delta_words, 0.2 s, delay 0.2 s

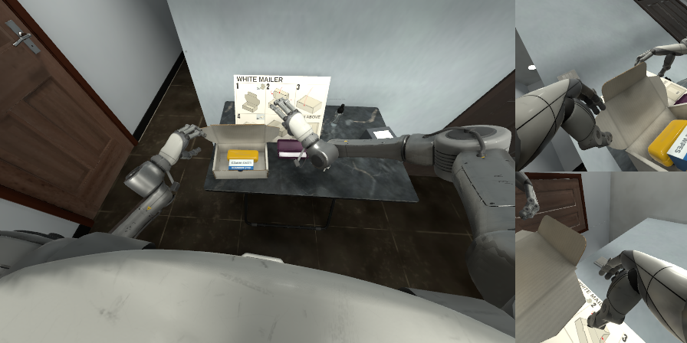R 85 479 557, -43 31 85, -44 -89 11, 82, tips 11 2 134, 25 100 136, 6 100 135, -11 101 131. L -219 516 452, 41 61 68, -31 79 -53, 45, tips 13 -19 134, 25 -81 135, 6 -81 135, -11 -82 132. Base. Camera 701, 0 85 53, 100 0 0

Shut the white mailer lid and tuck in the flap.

R right 0 close 1t500500500i500500500m500500500r500500500 L left 16 up 33 away 36 tipaway 16 cw 3 tipleft 4 open 10t499506500i500494500m500494500r500494500 B500500500
